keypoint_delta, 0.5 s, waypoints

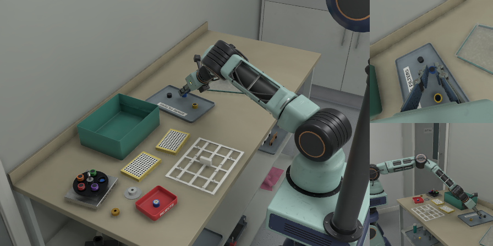R -24 982 1590, -41 71 57, 80 -1 59, 20. Base. Camera 1035, -1 59 81, 100 3 0

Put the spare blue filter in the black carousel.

R482411475492500488474500485 B500500500
